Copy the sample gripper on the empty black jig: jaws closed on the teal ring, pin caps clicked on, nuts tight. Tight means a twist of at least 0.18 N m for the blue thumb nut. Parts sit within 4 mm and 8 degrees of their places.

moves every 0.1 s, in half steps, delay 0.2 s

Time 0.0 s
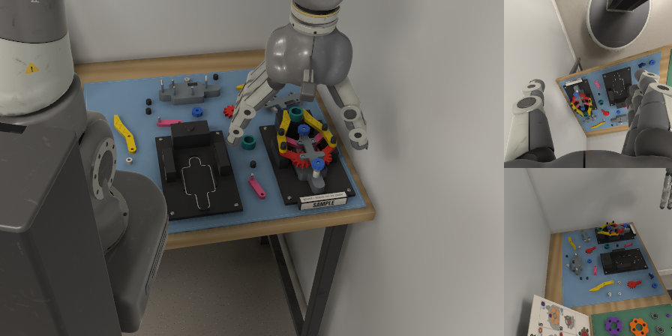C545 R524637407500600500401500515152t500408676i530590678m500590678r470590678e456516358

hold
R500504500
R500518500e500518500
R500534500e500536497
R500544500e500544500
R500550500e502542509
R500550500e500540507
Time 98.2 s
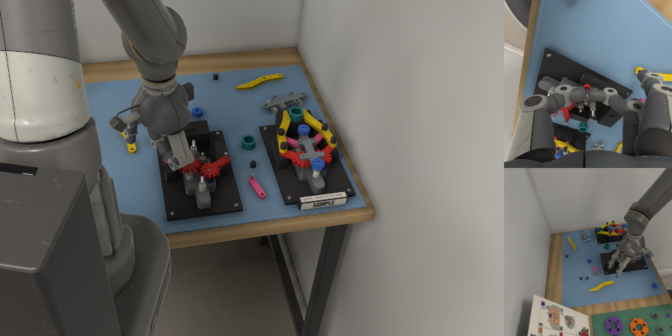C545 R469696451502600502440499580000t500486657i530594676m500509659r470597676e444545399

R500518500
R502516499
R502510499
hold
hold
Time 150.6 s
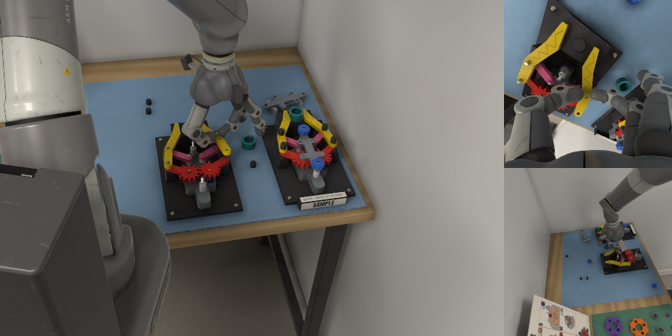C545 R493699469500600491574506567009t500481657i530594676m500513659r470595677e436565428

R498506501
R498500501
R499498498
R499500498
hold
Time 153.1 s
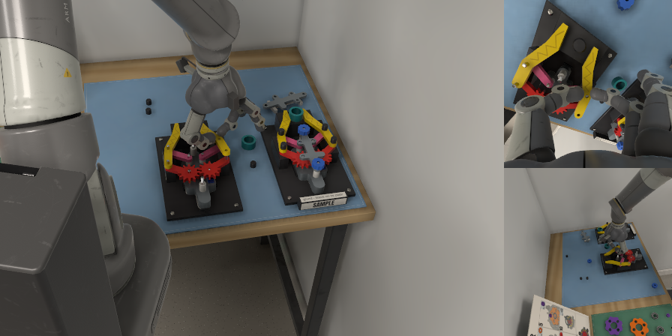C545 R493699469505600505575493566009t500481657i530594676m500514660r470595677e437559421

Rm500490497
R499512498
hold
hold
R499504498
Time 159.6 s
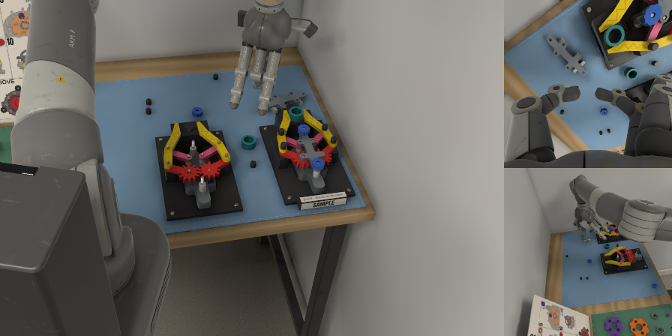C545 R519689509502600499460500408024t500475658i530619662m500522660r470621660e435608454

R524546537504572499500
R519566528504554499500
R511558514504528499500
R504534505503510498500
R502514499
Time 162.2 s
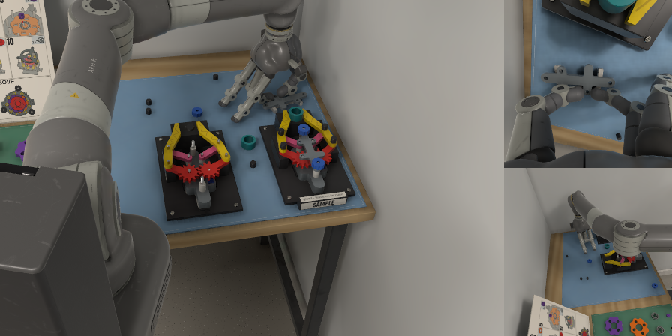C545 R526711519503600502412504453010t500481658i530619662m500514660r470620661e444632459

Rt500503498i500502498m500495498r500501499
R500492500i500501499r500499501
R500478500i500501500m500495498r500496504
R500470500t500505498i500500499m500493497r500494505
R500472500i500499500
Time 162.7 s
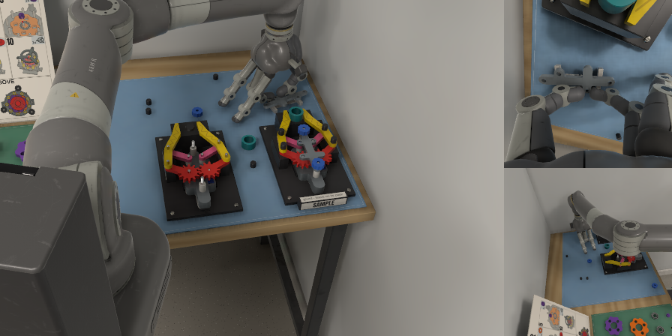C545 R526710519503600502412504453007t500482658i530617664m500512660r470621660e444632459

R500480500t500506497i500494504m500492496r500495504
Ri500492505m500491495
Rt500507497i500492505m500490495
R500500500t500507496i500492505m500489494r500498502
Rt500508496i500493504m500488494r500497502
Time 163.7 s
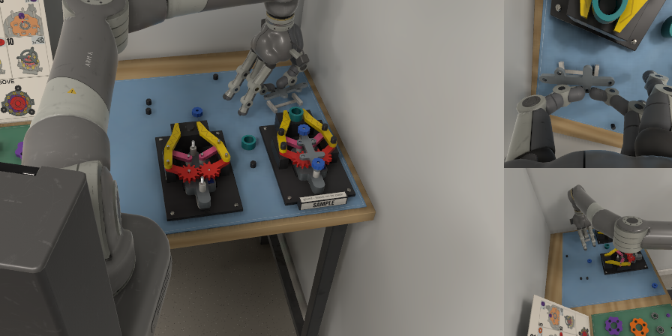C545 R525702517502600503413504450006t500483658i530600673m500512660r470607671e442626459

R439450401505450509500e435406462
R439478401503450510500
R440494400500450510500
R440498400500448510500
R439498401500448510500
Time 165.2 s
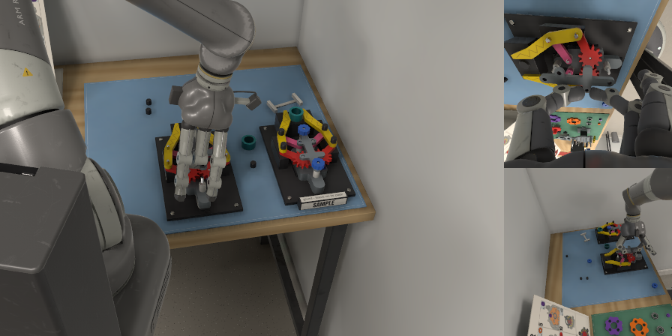C545 R480691447476597495522500402006t500483658i530595676m500512660r470603673e417571428

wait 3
R500500500
hold
hold
R500508500504502502500
R500516497507502502500
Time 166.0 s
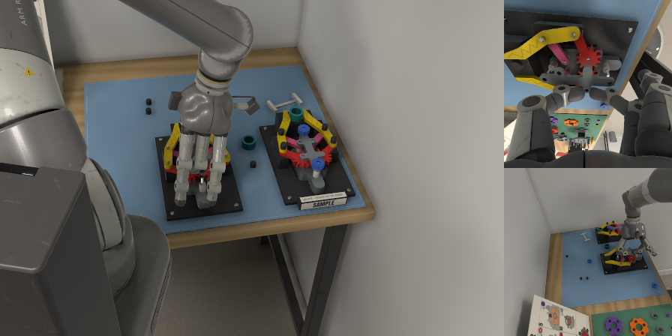C545 R480693446475597494522499403006t500483658i530595676m500512660r470603673e417572429

R500518497
R498518501503500500500
R498520501
R500518500
R500514500
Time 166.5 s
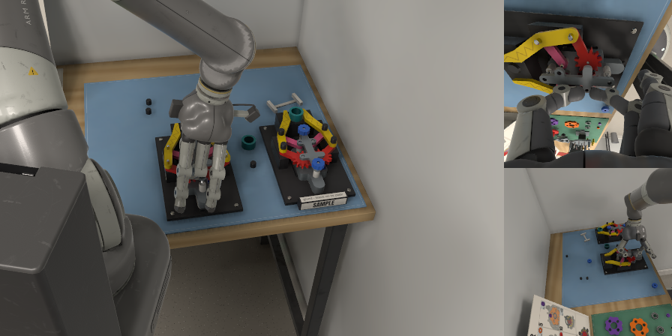C545 R480697446474597497522503402006t500483658i530595676m500512660r470603673e419573431

R500510500
R500506500
hold
hold
Rt500505498m500493497r500503498
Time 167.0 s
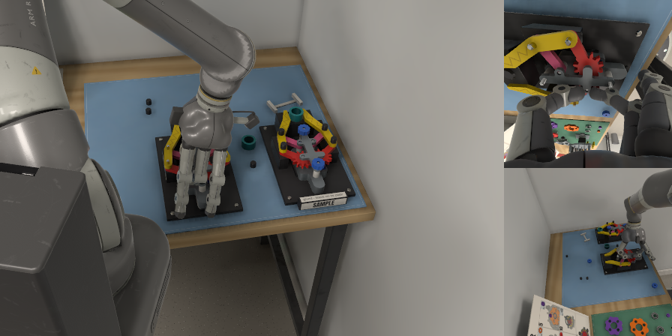C545 R480701446474597497521503402006t500483658i530595676m500512660r470603673e420575433

Rt500500499m500499500r500501500
Rt500498500m500502500
Rt500497500m500503500
Rt500495500m500505500r500500501
Rt500494500i500512494m500508500r500509494
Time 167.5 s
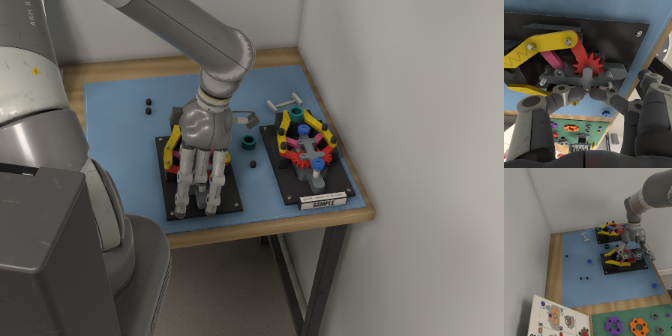C545 R480701446474597497522503402007t500482658i530595676m500512660r470603674e420575433

Ri500517491r500514490
Rt500498500i500520487r500515490
Ri500516488r500513490
Rr500509493
R500496500i500509493r500506495
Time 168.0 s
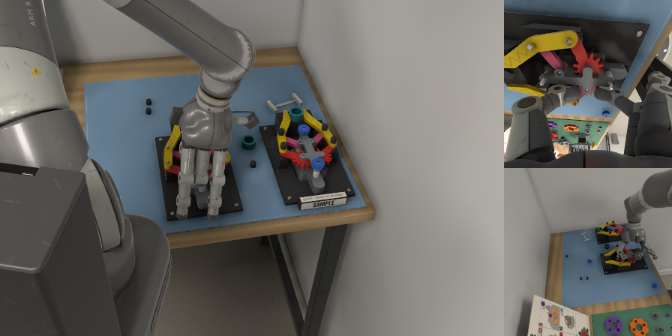C545 R480701446474597497522503402021t500476658i530613667m500521660r470615665e420575433

R500484500i500507494
R500460500
R500448500i500504497r500501499
R499460498
R500478500
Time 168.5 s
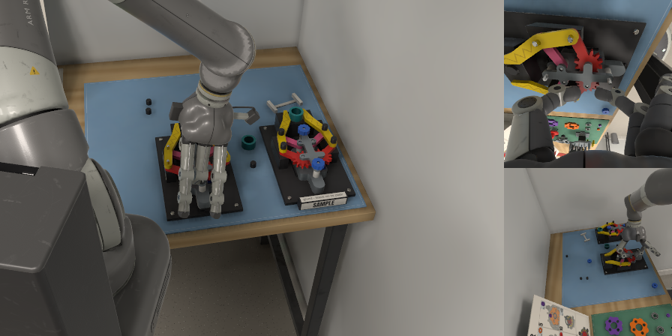C545 R480696446474597497522503402022t500476658i530622659m500521660r470624658e419572430

hold
Rr500502498
hold
hold
B497500500
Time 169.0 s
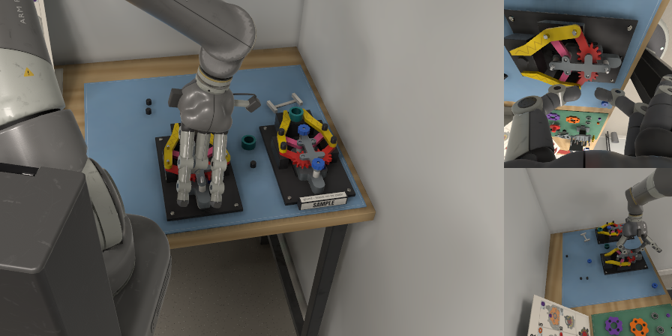C545 R480691446474597497521503402022t500476658i530624658m500521660r470623658e418569426

B486500500
B471500501
B459500501
B456500501
B463500501
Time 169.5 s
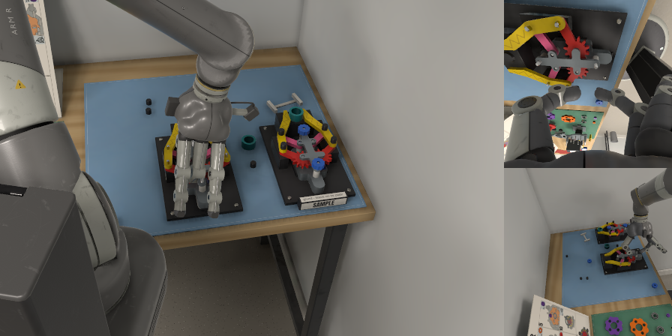C545 R479691438474597497522503402022t500476658i530624658m500521660r470623659e418569420

B476500501
hold
hold
hold
hold
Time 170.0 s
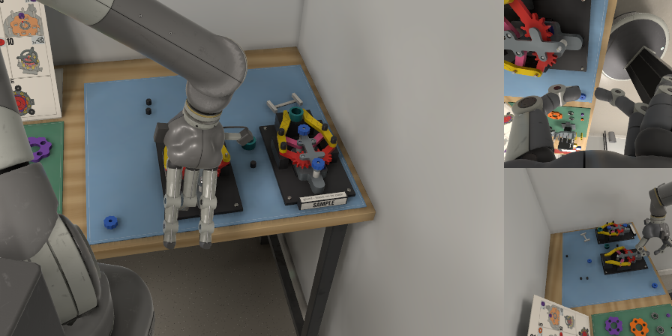C545 R476691424474597498522503402022t500476658i530624658m500521660r470623659e415569404

hold
hold
R487500500500498497500t500498500m500502500
R469500496500494493500t500493500m500507500
R447498493500488487500e444482444
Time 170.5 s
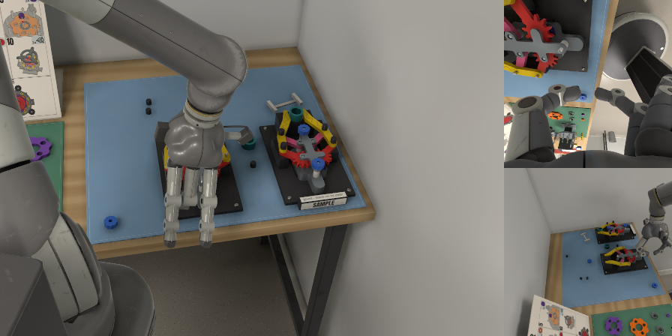C545 R476691424475597497522503402022t500476658i530624658m500521660r470623659e415569404

R428500492499484483500e442464416
R419506489500482480500e444462402
R410522488500480477500e452468401
R406540489502478476500e462476415
R427556493501482482500e475494461
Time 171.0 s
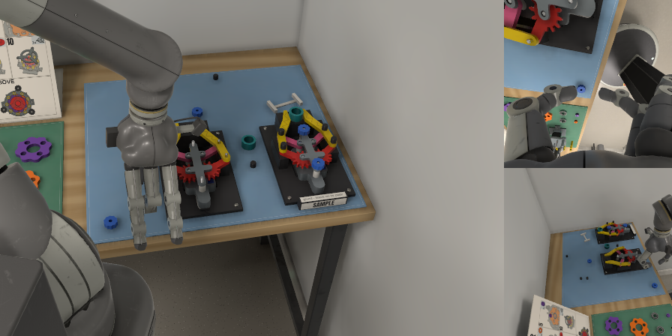C545 R461691422487599495533499406035t500470658i530624658m500528660r470623659e401563387

R456564496501490489500e478518504
R480544497502496496500e485518514
R495516496
hold
hold
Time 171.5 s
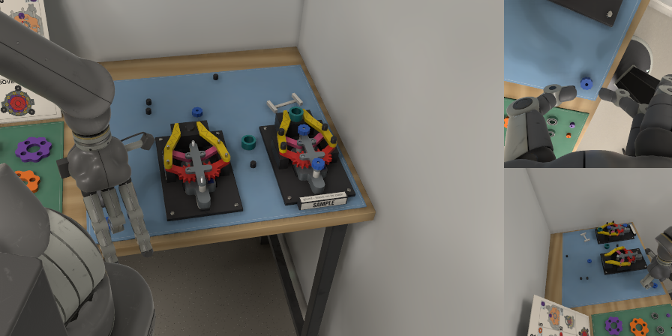C545 R445705421503600495545494411036t500469658i530623658m500528660r470623659e393563378

R501500502
hold
hold
R498512501
R498524501
R500534503
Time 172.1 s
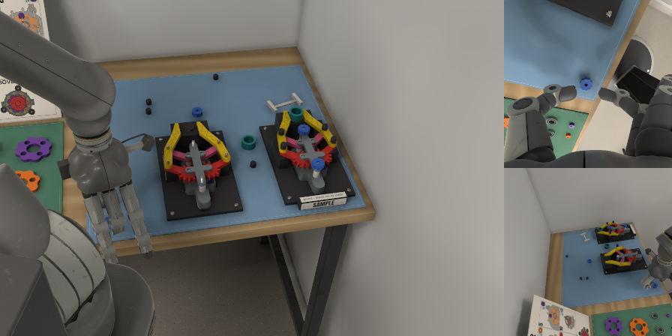C545 R445705420502600496545495411036t500469658i530623658m500528660r470623659e394563379

R501538502
R502524499
R502508499
hold
hold
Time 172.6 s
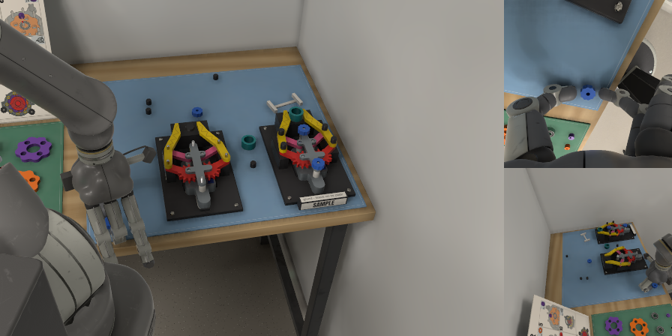C545 R445713421502600495545495411036t500469658i530623658m500528660r470623659e393568386

hold
Rt500505500m500495499r500502498
Rt500506500
Rm500495500
Rm500495500
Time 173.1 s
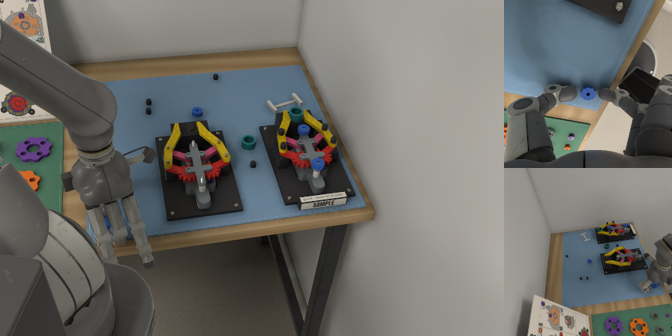C545 R445713421502600496545496411032t500471658i530623658m500526660r470623659e393567386

Rm500495500
Rt500502500m500495500
Rt500503500m500495500
Rt500500499i500501499m500498499r500502498
Rt500502499i500498502m500496497r500499500
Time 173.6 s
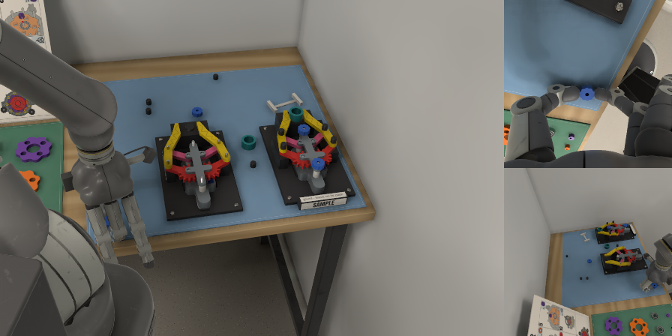C545 R445713421502600496545495411022t500475658i530623658m500520660r470622659e393568386

Ri500493506m500494496r500495504
R500498500t500503499i500490508m500495497r500493506
R500484500t500505499i500490508m500494498r500494505
R500472500i500492506r500495503
R500470497i500495504r500496503
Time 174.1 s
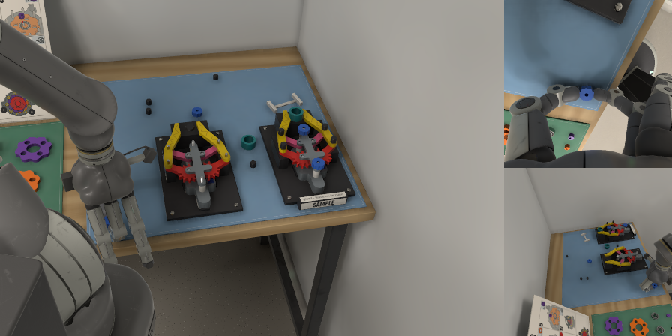C545 R445713421502600496545495411021t500475657i530615665m500518659r470614666e393568386

R499476498r500498501
R500488500
hold
R501500502i500499501m500493497r500497502
Rr500495503
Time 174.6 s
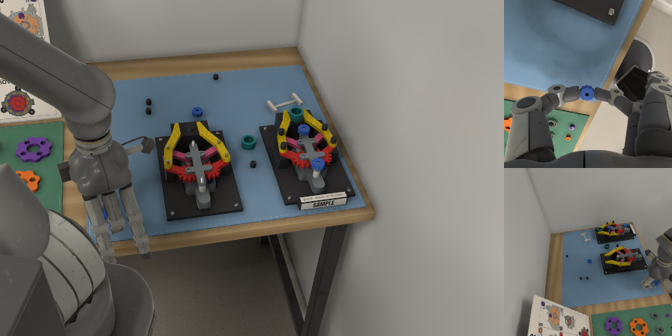C545 R445707421502600496545495411020t500476657i530609670m500519660r470608670e394564380

R503496500500498500500
R512484506500490500500
R527470512500476500500
R558448526500452500500r500498501
R585434538500432500500
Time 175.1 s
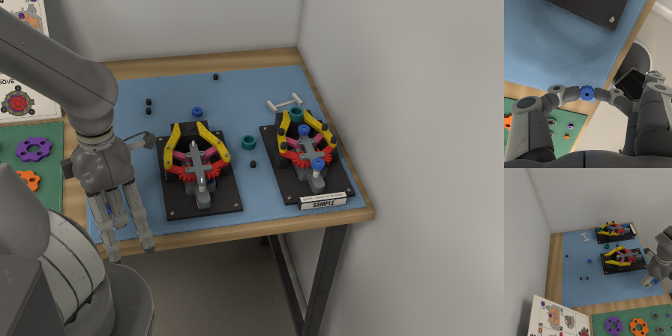C545 R447704422503600496551495414020t500476657i530606671m500519660r470603673e395563380

R593452542500426500500
R591480539500428500500r500498501
R585494538500430500500
R585498538500432500500
R580500535500436500500
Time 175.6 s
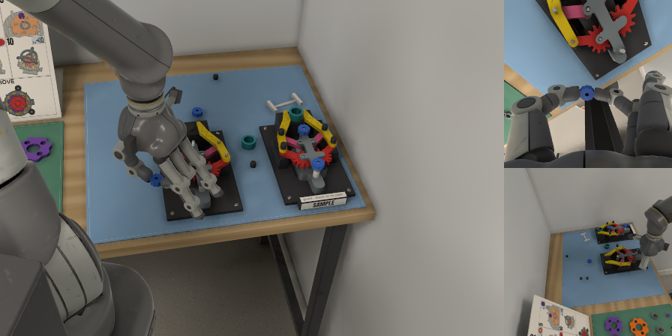C545 R469693432504600498592496462020t500476657i530606671m500519660r470601674e416553383

R565502528500446500500
R547504522502462499500
R524508512502480499500
R507510502
hold
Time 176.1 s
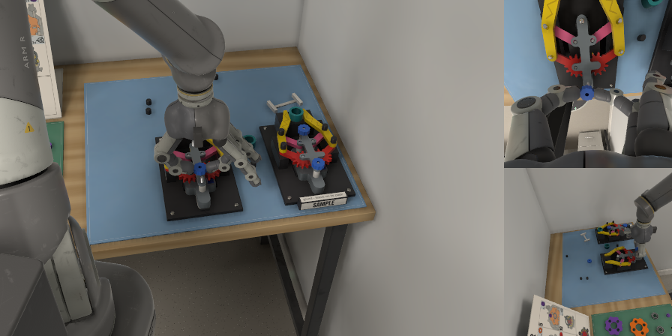C545 R487694440504600500599496510020t500476657i530606671m500519660r470600674e433554392

hold
hold
hold
hold
R499506498501500502500
R499514498
